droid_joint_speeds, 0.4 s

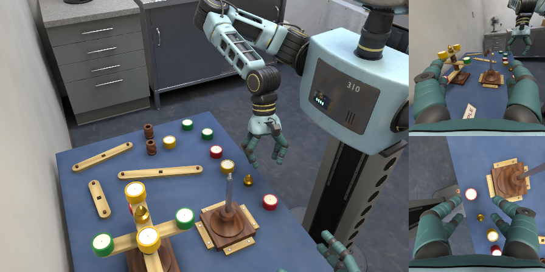R joints 118 42 -111 138 -85 54 -67, 325 -29 170, 12 35 -93, 95 -32 0, 51, tips 19 -33 131, 19 34 131, -19 34 131, -19 -34 131. L joints 24 52 -4 82 136 -86 8, 498 278 259, 16 -99 -7, -98 -15 -13, 112, tips 19 66 131, 19 -66 131, -19 -66 131, -19 66 131. Torso joints 668. Base. Camera 802 441 808, -39 -65 -65, -85 52 -1

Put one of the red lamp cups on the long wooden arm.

[-0.43, -0.36, -0.30, -0.17, -0.74, -0.26, 0.21, 0.56, 0.000, -0.012, 0.001, 0.000, 0.014, 0.002, 0.000, 0.014, 0.002, 0.000, -0.014, 0.002, 0.00, 0.00, 0.00, 0.00, 0.00, 0.00, 0.00, 0.00, 0.000, 0.000, 0.000, 0.000, 0.000, 0.000, 0.000, 0.000, 0.000, 0.000, 0.000, 0.000, 0.000, 0.000, 0.000, 0.000]
